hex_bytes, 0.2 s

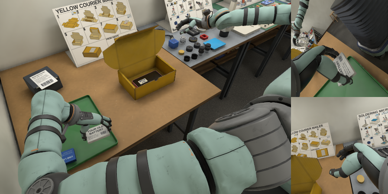R 174 461 911, -83 53 -18, -21 0 98, 40, tips 12 13 104, 18 65 106, 3 66 105. L -165 562 369, 0 100 0, -89 0 -46, 71, tips 12 1 104, 18 -82 105, 3 -83 105. Base. Camera 647, 0 72 69, 100 0 0

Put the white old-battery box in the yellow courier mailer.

80080080080080080082B8008008008008008008008008007EC73468B8048026724DB800800800800800800800800800800800800
